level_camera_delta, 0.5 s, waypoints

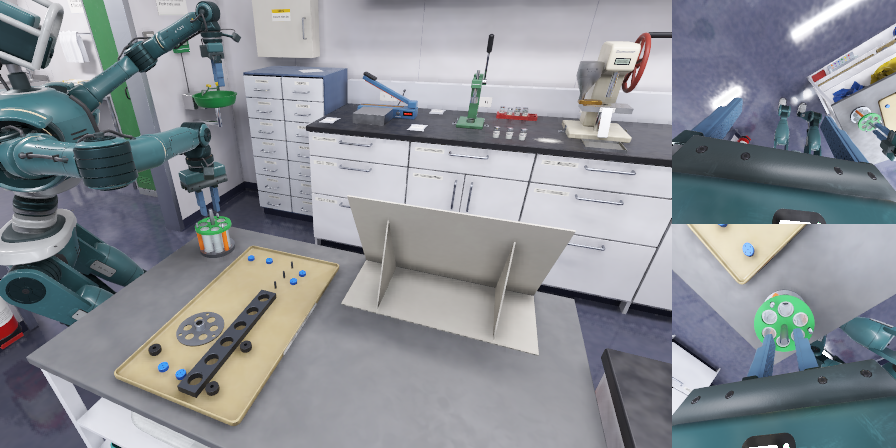R -358 461 919, 0 100 0, -72 0 -70, 27. L -415 188 1381, 0 100 0, 38 0 -92, 110. Base. Camera 592, -1 49 87, 100 2 0

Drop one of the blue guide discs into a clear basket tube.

R569492460 B500500500
